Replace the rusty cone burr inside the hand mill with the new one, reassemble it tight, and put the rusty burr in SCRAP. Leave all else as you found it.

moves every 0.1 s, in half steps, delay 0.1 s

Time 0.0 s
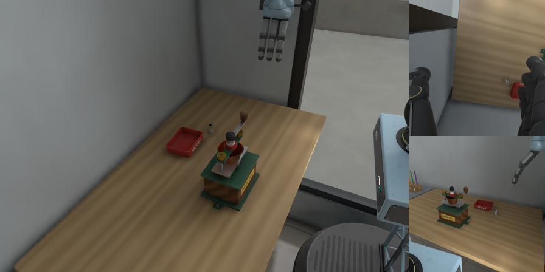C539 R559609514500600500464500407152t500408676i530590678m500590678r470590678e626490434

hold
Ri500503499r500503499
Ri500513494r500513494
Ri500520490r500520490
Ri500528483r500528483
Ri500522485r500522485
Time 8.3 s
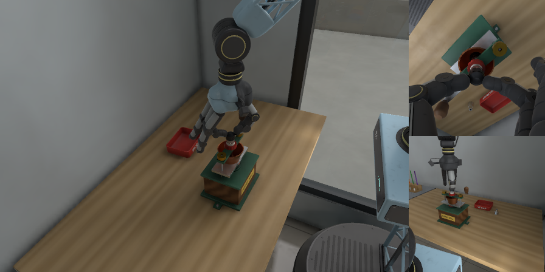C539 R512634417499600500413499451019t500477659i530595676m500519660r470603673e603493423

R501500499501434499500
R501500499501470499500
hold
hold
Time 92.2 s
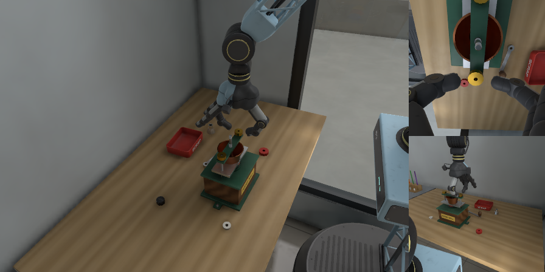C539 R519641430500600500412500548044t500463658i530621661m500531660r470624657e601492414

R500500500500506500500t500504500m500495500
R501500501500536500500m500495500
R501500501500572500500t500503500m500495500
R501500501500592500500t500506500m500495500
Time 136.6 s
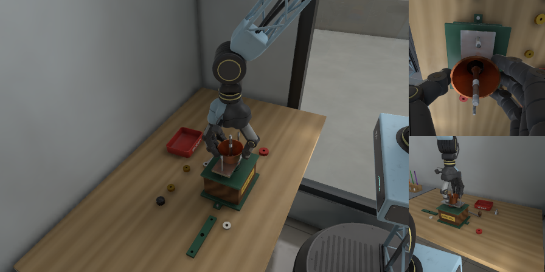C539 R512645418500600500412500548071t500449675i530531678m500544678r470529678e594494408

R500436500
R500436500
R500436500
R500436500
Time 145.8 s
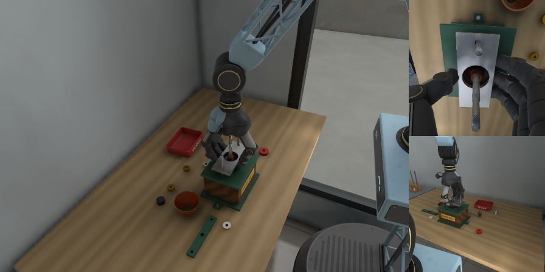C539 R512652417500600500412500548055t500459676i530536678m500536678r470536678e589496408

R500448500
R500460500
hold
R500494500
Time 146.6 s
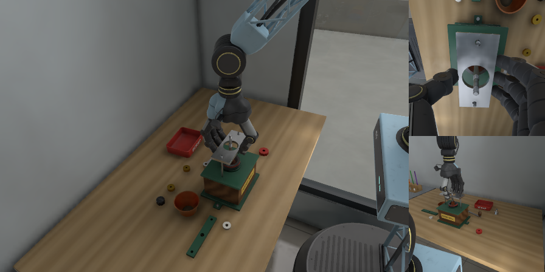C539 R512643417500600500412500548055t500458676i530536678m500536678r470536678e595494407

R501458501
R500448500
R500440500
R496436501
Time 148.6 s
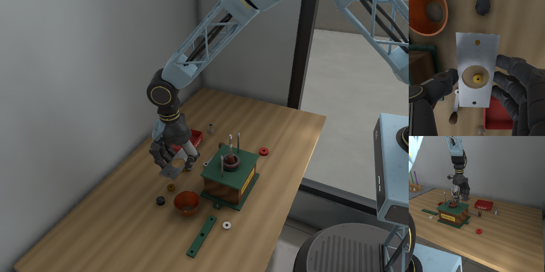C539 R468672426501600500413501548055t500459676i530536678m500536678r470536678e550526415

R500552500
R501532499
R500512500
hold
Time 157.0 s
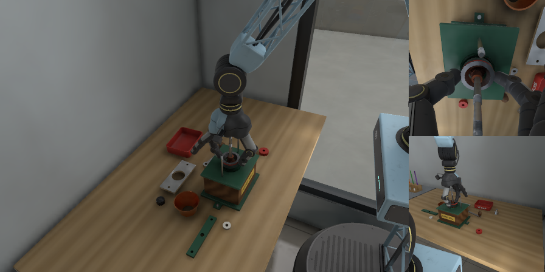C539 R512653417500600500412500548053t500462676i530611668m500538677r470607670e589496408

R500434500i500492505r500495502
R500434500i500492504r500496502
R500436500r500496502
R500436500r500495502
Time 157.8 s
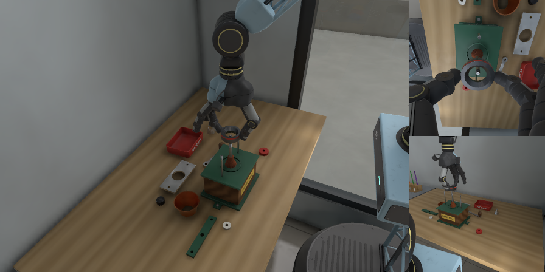C539 R512627418500600500412500548053t500462676i530596676m500538677r470596675e607489405

R516480561500510500500
R522528583500514500500
R525562594499516499500
R525568594500516500500
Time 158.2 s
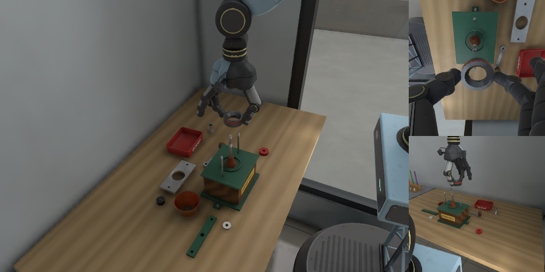C539 R516626430500600500416500554053t500462676i530595677m500538677r470595676e607490409

R526572590500514500500
R524574587501514501500
R524580582501512499500
R522586572503512500500
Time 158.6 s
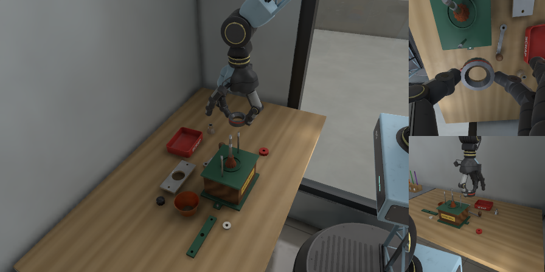C539 R521640448500600499422500563053t500462676i530595677m500538677r470594676e598493416

R518594562501510501500
R515600551501508501500
R512608539500506500500
R507610527500506500500
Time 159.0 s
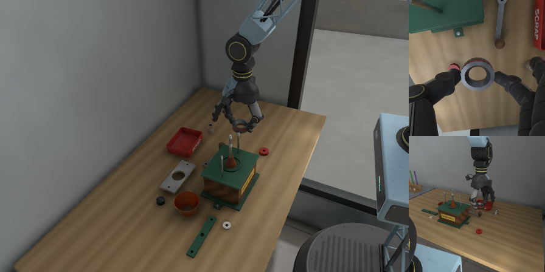C539 R524660460500600500426500567053t500462676i530595677m500538677r470594676e585501426

R504602516
R504586507
R501560501
R500536500
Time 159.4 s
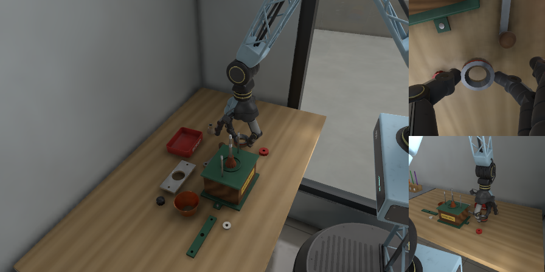C539 R525680463501600499428501569053t500462676i530594677m500538677r470594676e573511434

R500514500501500501500
hold
hold
hold
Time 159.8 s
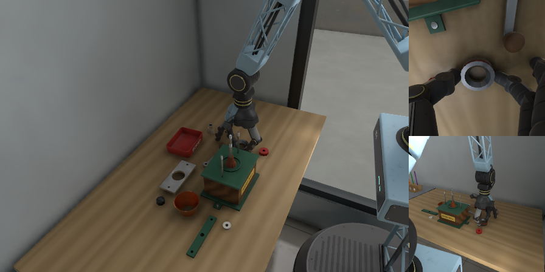C539 R525683463500600500428500569053t500462676i530594677m500538677r470594676e572512434

hold
R500500500t500505499m500492499
Rt500499500m500499500
Rm500501500
Rt500499500
Rm500501500
Rt500499500m500501500
Rt500494500i500502499m500505500r500502499
R500496500t500490500i500516491m500508500r500515492
R500476500t500492500i500520488m500505500r500520489
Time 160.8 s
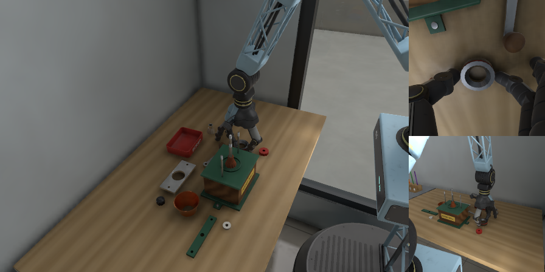C539 R525683463500600500428500569061t500458676i530595676m500542678r470595676e572512434

R500452497t500496500i500520488m500502500r500517490
R499424493500498500500i500514490r500514490
R496406484i500510492r500512491
R490398468500494500500i500506495
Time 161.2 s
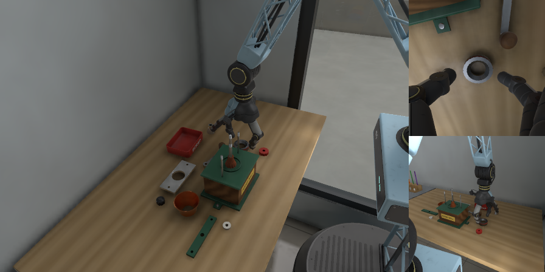C539 R525672462500600500427500569071t500452676i530619662m500546678r470617663e580504428

R485402449500492500500i500503497r500505496
R479414430500488500500i500504497
R478422420499488499500i500505496
R476428413500486497500i500505496
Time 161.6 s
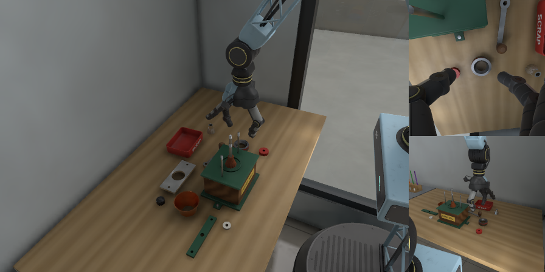C539 R522653451499600500423499564071t500452676i530619662m500546678r470624658e592496417

R474428413499486499500i500504496
R475430411499486499500i500502498
R476430413499486499500i500502498
R476432415500486500500i500504496
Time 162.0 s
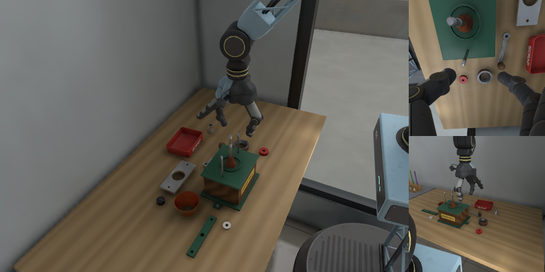C539 R517639434500600500417500556071t500452676i530622660m500546678r470624657e601492409

R475438420500486500500
R481456437499488499500
R487484456499492499500i500503497
R494524477
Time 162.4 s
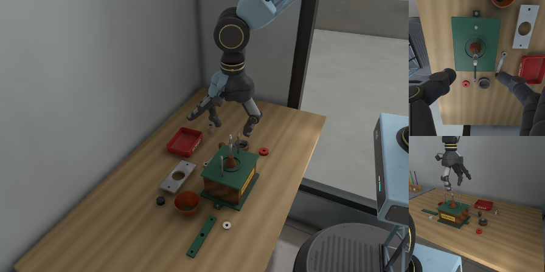C539 R512628419500600501412500548071t500452676i530622660m500546678r470624657e604490405

R498556490i500503497
R500576500
R499580501
R501580501i500503497
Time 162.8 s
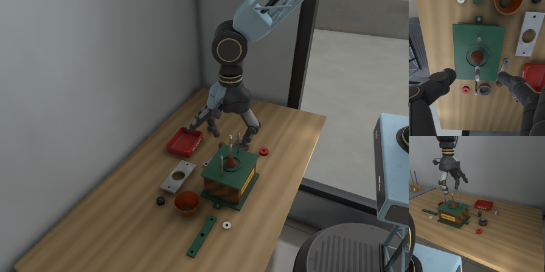C539 R512641417501600500412500548071t500452676i530621661m500546678r470624657e596493406

R501576501
R500560500
R499540501i500503497
R500520500
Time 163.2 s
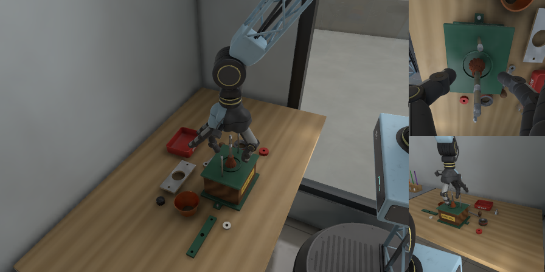C539 R512653417501600500412500548071t500452676i530620661m500546678r470624657e587497408

Ri500503497
Ri500503497
Ri500506494
hold
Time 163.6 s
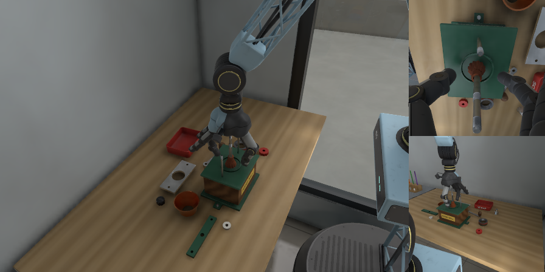C539 R512654417500600500412500548071t500452676i530618663m500546678r470624657e587498408

Rt500504500m500497500
Rt500505500m500495500
Rt500505500
Rt500505500m500495500
Rt500505500m500495500
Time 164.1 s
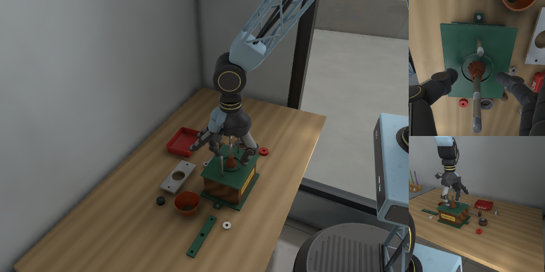C539 R512654417500600500412500548062t500457676i530619662m500542678r470624657e587497408

Rt500505500m500495500
Rt500505500m500495500
Rt500505500m500495500
Rt500505500m500495500
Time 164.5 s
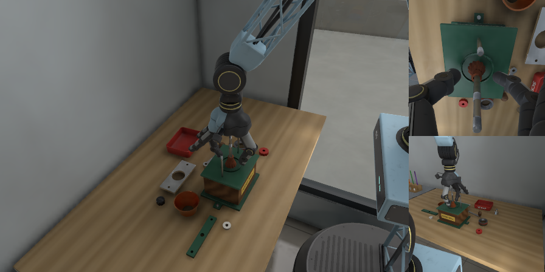C539 R512654417500600500412500548052t500462676i530619662m500536678r470624657e587497408

Rt500505500m500495500
Rt500505500m500496500
Rt500505500m500496500
Rt500505500m500496500
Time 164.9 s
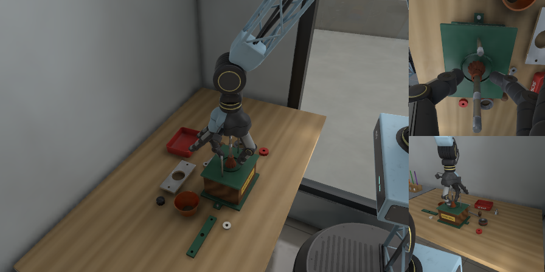C539 R512654417500600500412500548039t500468676i530619662m500530678r470624657e587497408

Rt500505500m500496500
Rt500505500m500496500
Rt500505500m500496500
Rt500505500m500496500
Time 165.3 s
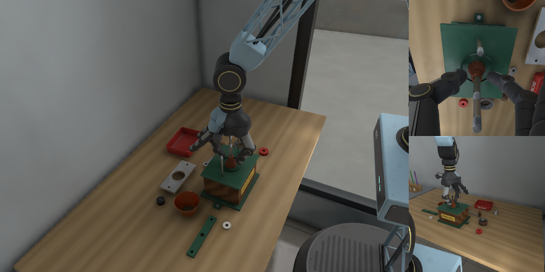C539 R512654417500600500412500548030t500473676i530619662m500526678r470624657e587497408

Rt500505500m500496500
Rt500505500m500496500
Rt500505500m500496500
Rt500505500m500496500
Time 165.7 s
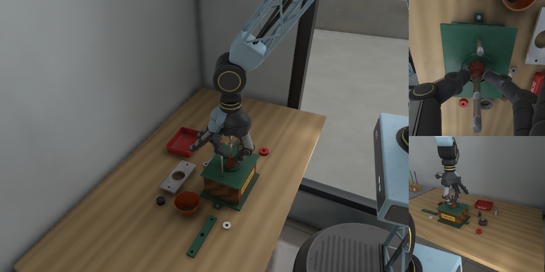C539 R512654417500600500412500548020t500478676i530619662m500522678r470624657e587497408

Rt500505500m500496500
Rt500499500m500496500
Rt500502499m500497499
Rt500505498i500503497m500493497r500496503
Rt500508497i500498501m500489496r500493506
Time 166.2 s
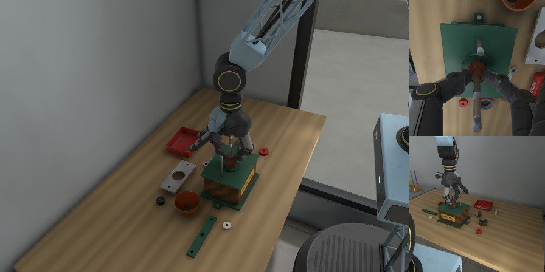C539 R512654417500600500412500548015t500481676i530618662m500518678r470623658e587497408

Rt500508497i500495504m500490496r500492506
Rt500508497i500495504m500490496r500492506
R500488500i500497502r500492506
R500468500i500497502r500492505
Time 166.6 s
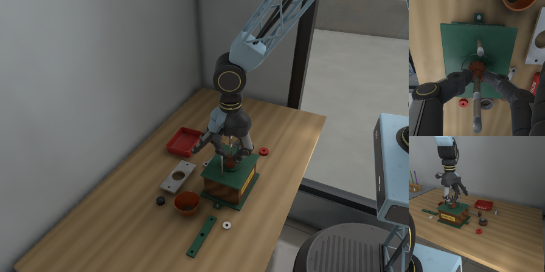C539 R512654417500600500412500548013t500482675i530611668m500518677r470614666e587497408

R500448500r500492505
R501438501i500497502r500492505
R501436501i500497502r500492505
R500436500r500492505
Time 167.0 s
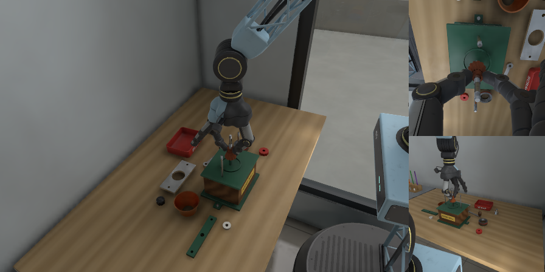C539 R512643417500600500412500548013t500482675i530607671m500518677r470604672e595494406

R499436499m500489496r500493504
R500438500
R500436500
R500436500
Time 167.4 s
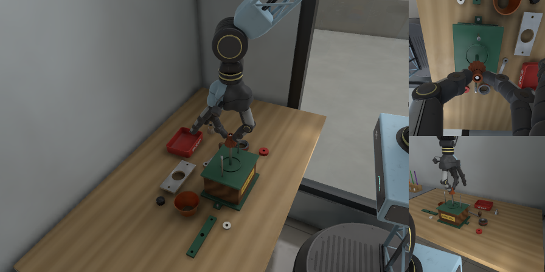C539 R512630417500600500412500548013t500482675i530606671m500518677r470597676e603490405

R500444508
R500458523
R499484547
R498516571
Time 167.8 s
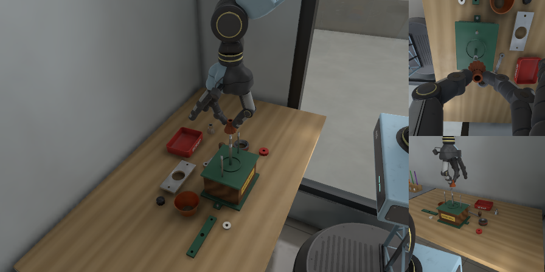C539 R512622423500600500412500548013t500482675i530606671m500518677r470597676e608489406

R497542589
R497552600
R498552602
R498552605
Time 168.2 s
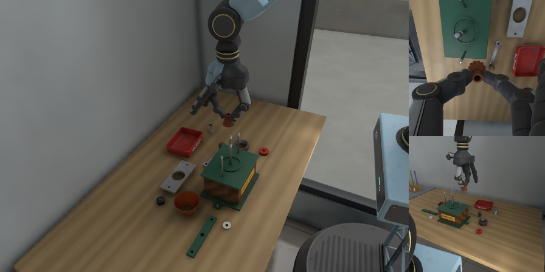C539 R512631441500600500412501548013t500482675i530606671m500518677r470597676e599492412

R498552605
R498552605
R498552602
R497552603
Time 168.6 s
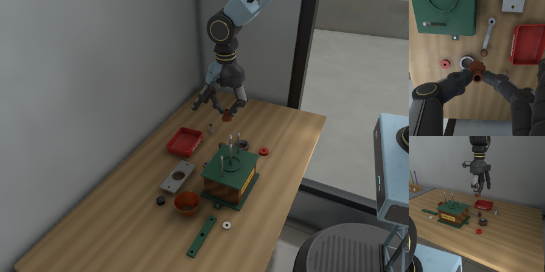C539 R511641461500600500412501548013t500482675i530606671m500518677r470597676e590498422

R498552602
R497552603
R498554602
R498558599
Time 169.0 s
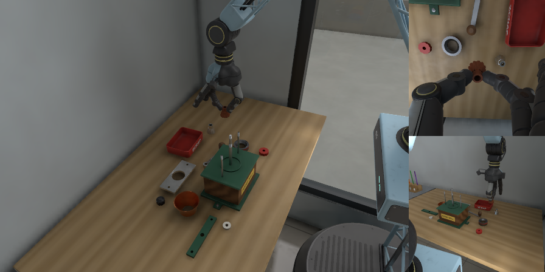C539 R511652482500600499412501548013t500482675i530606671m500518677r470597676e581506434

R500568589
R498582574
R499592550
R499590527
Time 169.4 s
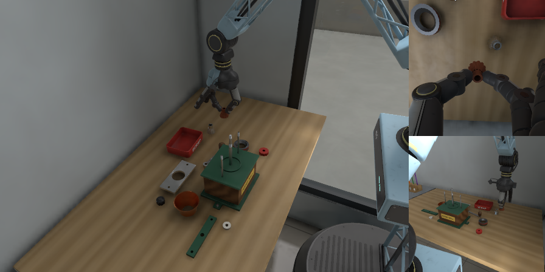C539 R510668497501600499412501548013t500482675i530606671m500518677r470597676e573516447

R500572508
R499548501
R500524497
hold
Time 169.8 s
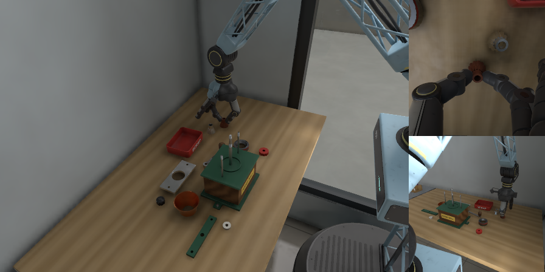C539 R510679499500600500412500548013t500482675i530606671m500518677r470597676e568522451

hold
R500500500
hold
Rt500506498m500492497
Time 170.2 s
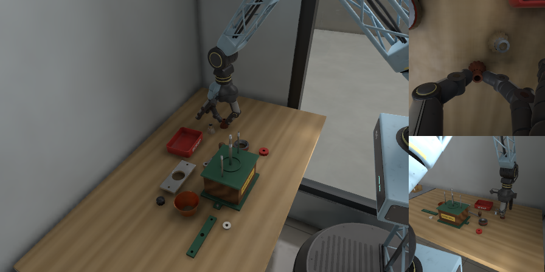C539 R511680499500600500412500548014t500481675i530606671m500519678r470597676e568522451

Rt500502499m500497499
Rt500499500m500501500
hold
Rt500499500m500501500
Rt500499500
Rt500497500m500503500
Rt500492500i500506496m500506500r500509495
R500496500t500493500i500510493r500516490
R500480500m500503500r500516490
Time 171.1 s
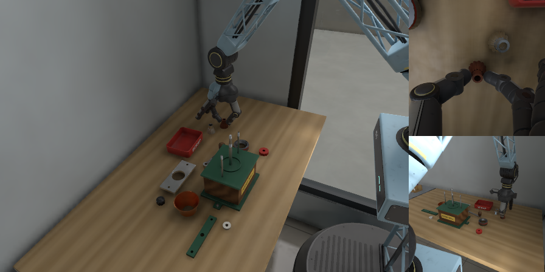C539 R511680499500600500412500548025t500476676i530609670m500524678r470601674e568522451

R499462499i500507495r500516489
R491456494500502500500i500506495r500513490
R479466490500508500500i500505496r500509492
R456480482500516500500i500505496r500506495
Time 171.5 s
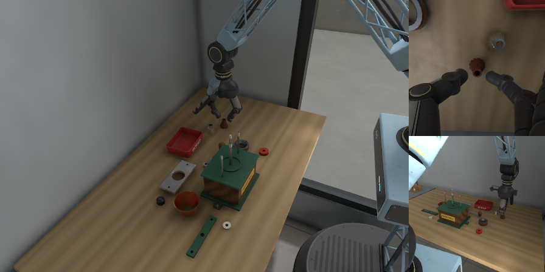C539 R509673498500600500413500549030t500473676i530617664m500525678r470620661e570519448

R440490472500520500500i500505496
R439496471500520500500i500505495
R450496477500518500500i500504496
R473496488i500504496
